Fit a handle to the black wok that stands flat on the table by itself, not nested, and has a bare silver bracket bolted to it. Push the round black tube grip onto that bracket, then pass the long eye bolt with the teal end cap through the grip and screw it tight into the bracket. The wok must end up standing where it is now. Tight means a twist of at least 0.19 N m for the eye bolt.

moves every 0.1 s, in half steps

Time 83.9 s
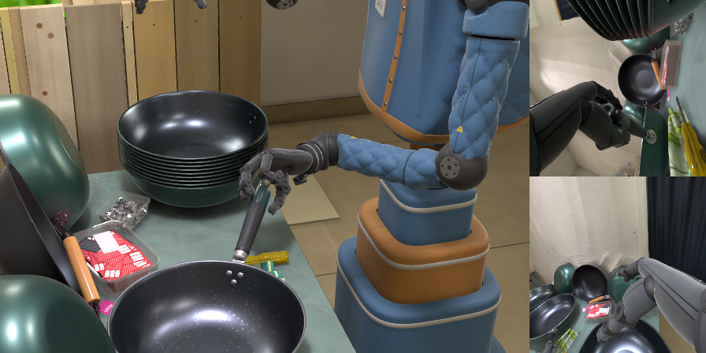C531 R454644669515564425406486468096t517487622i529606623m506607625r482607621e511666758 L500715597476535409575566506041t517482623i526425625m506425624r487460567e592692594

L502498501524466593500
L500496502513478561500
L500496502503492522500
L502498500501498504500
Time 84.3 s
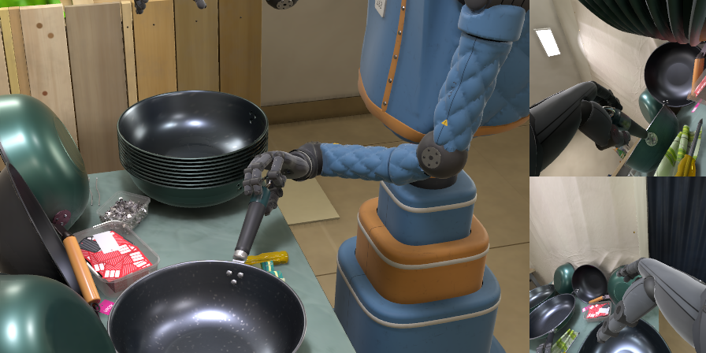C531 R454644669515564425406486468096t517487622i529606623m506607625r482607621e511666758 L500715598475534409544587520041t517482623i526425625m506425624r487460567e586693605

hold
Lt500498500i500502500m500501500
Lt500492500i499508500m500507500
Lt500488500i499512500m500511500
Lt500489500i499507500m500511500
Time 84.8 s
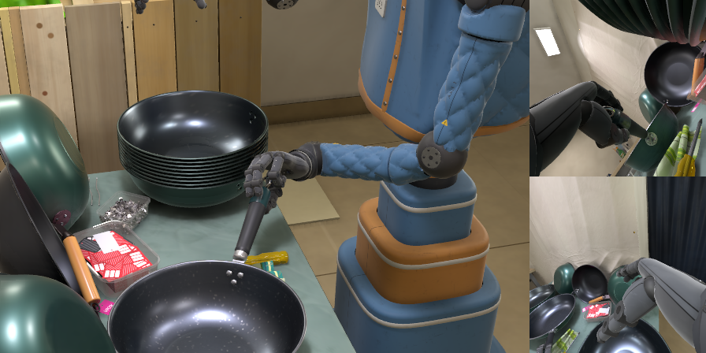C531 R454644669515564425406486468096t517487622i529606623m506607625r482607621e511666758 L500715598476534409545587521030t517476624i526430625m506430624r487460567e585693605

Lt501493498i500503499m500501499r500500499
Lt502478492i499510496m500506496r500500497
Lt504467487i499516494m500512494
Lt503469488i499517495r500500497
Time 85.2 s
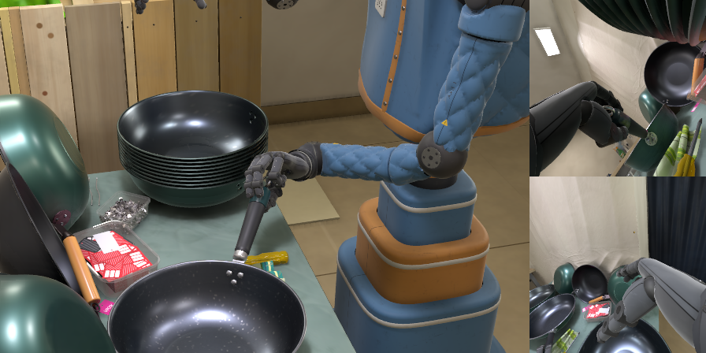C531 R454644669515564425406486469096t517487622i529606623m506607625r482607621e511666758 L500715598476534409545587521026t517473623i526431624m506432623r487460564e585693605

L502496500499502496500t504467487i498520494m500515494r500500497
L501498498491514463500r500500497e519500460
L501498498481528424500r500500497
L504498499476536405500t505465485i498521493m500516494r500500497
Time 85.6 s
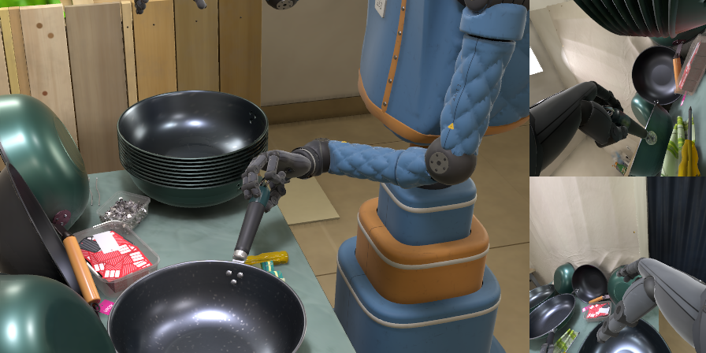C531 R454644669515564425406486468096t517487622i529606623m506607625r482607621e511666758 L500715597476534409570571509025t516473623i526431624m506432623r487460561e590693598

L504498499475538401500t505463484i498522493m500517494e531484428
L502498500473538404500r500499498
L502498500474536405500m500517493r500499498
L502498500474536405500e471480458
